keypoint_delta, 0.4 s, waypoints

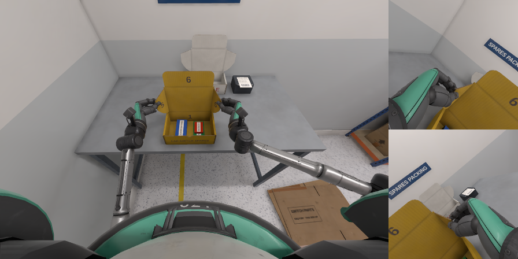R 112 383 437, -63 22 74, 75 -8 66, 0, tips 15 42 124, 21 55 125, 2 53 124, -12 51 120, -27 51 109. L -162 385 436, 63 22 74, 75 8 -66, 0, tips 16 -43 124, 20 -55 125, 6 -54 124, -13 -52 120, -28 -51 110. Base. Head 0 52. Camera 1417, 0 80 60, 100 0 0

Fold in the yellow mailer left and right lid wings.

R514499510495500496502500502t506540475i499475487m502488494r500499500l500500500 L485500511503500499503500499t505460474i499524487m499512494r500502499l500500500 B500500500 E499500
